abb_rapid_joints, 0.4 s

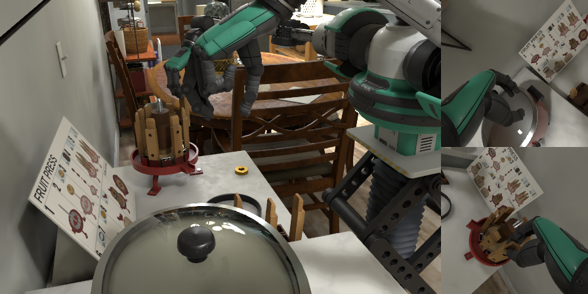R joints 89 78 -76 99 97 -62 -10, 516 -345 261, 2 1 -100, 87 50 2, 5, tips 16 37 124, 25 57 126, 7 56 126, -11 43 56, -22 42 51. L joints 104 60 -66 87 87 -88 12, 536 312 429, -1 -1 -100, -96 27 0, 33, tips 15 -22 124, 23 -71 126, 6 -71 125, -10 -40 66, -22 -39 59. Torso joints 315. Base. Camera 649 781 591, -20 -89 -42, -97 23 -3
T_ROB_R: MoveAbsJ [89.2,77.8,-76.3,98.8,96.9,-62.0,-10.1], vmax, fine, tool0;
T_ROB_R: g_MoveTo 4.7;
T_ROB_R: Set_thumb [16.2,36.5,124.3];
T_ROB_R: Set_index [24.6,56.6,125.7];
T_ROB_R: Set_middle [7.2,55.8,126.0];
T_ROB_R: Set_ring [-10.5,43.1,56.1];
T_ROB_R: Set_little [-22.1,41.8,50.7];
T_ROB_L: MoveAbsJ [103.8,60.4,-65.6,87.0,86.5,-87.7,11.6], vmax, fine, tool0;
T_ROB_L: g_MoveTo 33.3;
T_ROB_L: Set_thumb [15.1,-22.5,124.3];
T_ROB_L: Set_index [23.4,-70.9,125.6];
T_ROB_L: Set_middle [6.2,-70.8,125.4];
T_ROB_L: Set_ring [-9.8,-40.1,65.7];
T_ROB_L: Set_little [-21.7,-39.1,59.2];
Set_torso [315.5];
Set_base [0.0,0.0,0.0];

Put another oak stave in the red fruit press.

T_ROB_R: MoveAbsJ [88.4,75.9,-76.4,96.8,98.1,-61.2,-12.8], vmax, fine, tool0;
T_ROB_R: g_MoveTo 0.0;
T_ROB_R: Set_thumb [16.8,55.3,117.0];
T_ROB_R: Set_index [21.5,47.1,121.8];
T_ROB_R: Set_middle [5.7,44.7,120.4];
T_ROB_R: Set_ring [-10.7,43.4,56.0];
T_ROB_R: Set_little [-21.4,41.0,51.4];
T_ROB_L: MoveAbsJ [103.8,60.4,-65.6,86.9,86.5,-87.7,11.6], vmax, fine, tool0;
T_ROB_L: g_MoveTo 33.7;
T_ROB_L: Set_thumb [15.2,-22.5,124.3];
T_ROB_L: Set_ring [-9.9,-40.0,65.3];
T_ROB_L: Set_little [-21.5,-39.1,59.3];
Set_base [0.1,-0.1,0.0];
